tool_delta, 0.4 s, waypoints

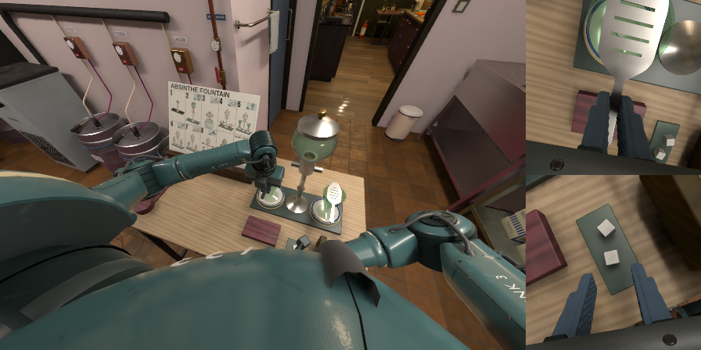R 77 578 157, 26 89 38, 83 -1 -55, 36. L 9 481 359, 5 99 13, 94 0 -33, 10. Base. Head 20 49. Camera 641, 0 75 66, 100 0 0

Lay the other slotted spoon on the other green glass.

R502499520501501500500 L499500510500500500498
